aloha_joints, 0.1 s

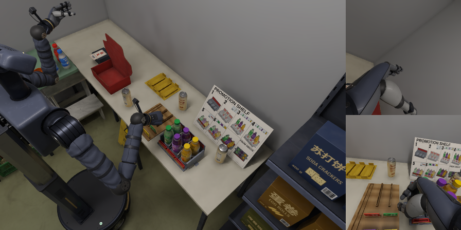R joints -1 39 -7 125 22 -72 68, 495 -273 171, 24 39 -89, 85 -52 0, 0, tips 15 35 124, 16 58 125, 6 43 73, -10 40 65, -21 39 59. L joints 41 24 9 134 8 -85 103, 546 331 607, 92 -40 5, -40 -92 -1, 96, tips 15 12 123, 21 -106 124, 4 -106 125, -13 -107 122, -28 -104 102. Torso joints 821. Base. Camera -70 -867 1272, 47 38 -80, 62 -78 -1
[0.711, 0.416, 0.155, 2.345, 0.148, -1.484, 1.795, 1.00, 0.015, 0.012, 0.123, 0.021, -0.106, 0.124, 0.004, -0.106, 0.125, -0.013, -0.107, 0.122, -0.028, -0.104, 0.102, -0.010, 0.678, -0.115, 2.180, 0.380, -1.260, 1.181, 0.00, 0.015, 0.035, 0.124, 0.016, 0.058, 0.125, 0.006, 0.043, 0.073, -0.010, 0.040, 0.065, -0.021, 0.039, 0.059, 0.821, 0.000, 0.000, 0.000]

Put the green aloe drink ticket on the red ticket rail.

[0.710, 0.417, 0.156, 2.345, 0.148, -1.483, 1.795, 1.00, 0.015, 0.012, 0.123, 0.021, -0.106, 0.124, 0.004, -0.106, 0.125, -0.013, -0.107, 0.122, -0.028, -0.104, 0.102, 0.015, 0.717, -0.187, 2.099, 0.425, -1.194, 1.054, 0.05, 0.014, 0.033, 0.125, 0.015, 0.062, 0.126, 0.006, 0.043, 0.074, -0.010, 0.040, 0.066, -0.021, 0.039, 0.060, 0.821, 0.000, 0.000, 0.001]
